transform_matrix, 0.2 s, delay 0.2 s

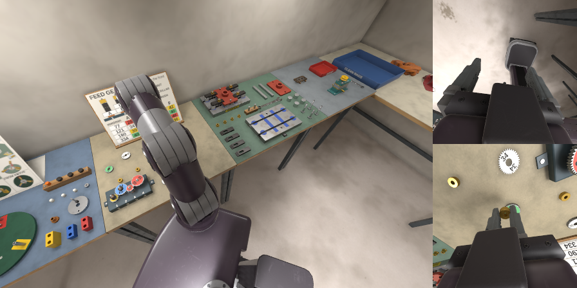R 342 -410 87, -1 -1 -100, 83 56 -1, 22. L 357 283 237, 0 0 -100, 0 -100 0, 94. Base. Head -72 54. Camera -36 -70 826, 18 -55 -81, -95 -30 0
right matrix: -0.556 0.831 -0.006 0.342 0.831 0.556 -0.006 -0.410 -0.002 -0.008 -1.000 0.087; gripper: 0.022
left matrix: 1.000 0.000 -0.002 0.357 0.000 -1.000 0.001 0.283 -0.002 -0.001 -1.000 0.237; gripper: 0.094
base: 0.000 0.000 0.000
head: -1.263 0.950

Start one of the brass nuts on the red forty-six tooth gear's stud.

right matrix: -0.768 0.640 0.004 0.397 0.640 0.768 -0.001 -0.318 -0.004 0.002 -1.000 0.103; gripper: 0.000
left matrix: 1.000 0.000 -0.002 0.357 0.000 -1.000 0.000 0.283 -0.002 0.000 -1.000 0.237
